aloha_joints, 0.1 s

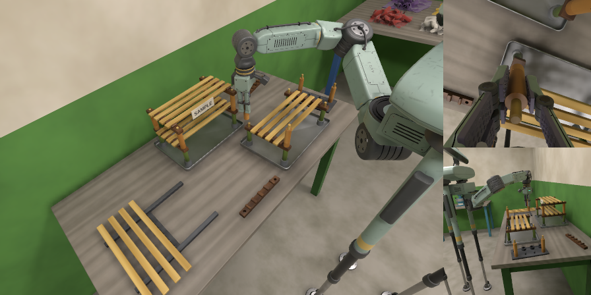R joints 43 113 -79 105 115 -94 35, 673 111 972, 0 0 -100, 49 -87 0, 20. Torso joints 614. Base. Camera 99 607 1552, 58 -36 -73, -61 -78 -10
[0.750, 1.964, -1.379, 1.825, 2.000, -1.642, 0.614, 0.16, 0.614, 0.000, 0.000, 0.000]

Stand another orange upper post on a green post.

[0.771, 1.952, -1.376, 1.857, 1.995, -1.630, 0.622, 0.00, 0.614, 0.000, 0.000, 0.000]
